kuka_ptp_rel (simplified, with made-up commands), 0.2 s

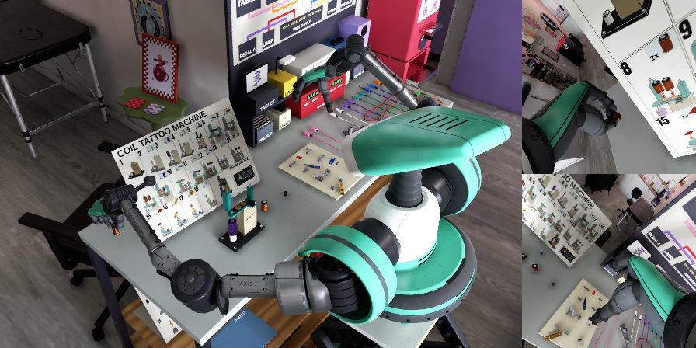R joints 77 60 -32 113 74 -102 31, 470 -262 1198, 0 0 -100, 99 17 0, 96, tips 15 -12 123, 21 106 124, 4 106 125, -13 107 122, -28 104 102. L joints 77 39 -60 56 59 -58 15, 709 331 967, 4 0 -100, -100 -1 -4, 10, tips 16 -31 124, 24 -55 126, 6 -58 125, -10 -43 56, -22 -42 51. Torso joints 276. Base. Camera -228 744 1950, 51 -57 -65, -74 -67 0

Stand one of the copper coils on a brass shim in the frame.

L: PTP_REL {A1 2.89, A2 -0.05, A3 1.05, A4 0.24, A5 0.33, A6 -3.69, A7 -0.65}
L: GRIP(0.0)
